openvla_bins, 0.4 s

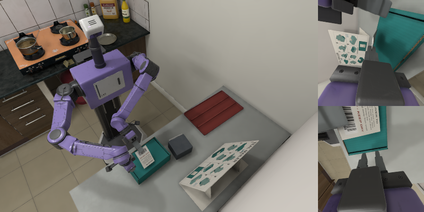R -156 339 1094, 12 54 83, 64 60 -48, 26. L -106 252 1130, 59 80 9, -36 16 92, 0. Base. Camera 1215, -1 -62 -78

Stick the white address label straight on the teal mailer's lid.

151 121 140 122 122 133 71 123 136 151 128 128 128 0 128 128 128
